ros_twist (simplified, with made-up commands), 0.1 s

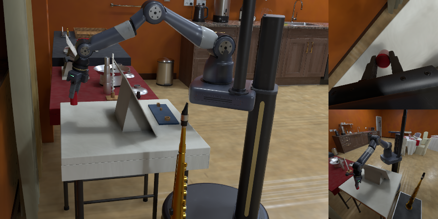R 658 333 133, 26 1 -97, 3 -100 0, 30. Base. Camera -177 1748 638, 26 -91 -33, -96 -29 5

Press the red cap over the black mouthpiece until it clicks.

twist: {linear: {x: -0.140, y: 0.183, z: 0.064}, angular: {x: 0.00, y: 0.00, z: 0.00}}
gripper: {position: 0.000}
cmd_vel: {linear: {x: 0.000, y: 0.000}, angular: {z: 0.00}}
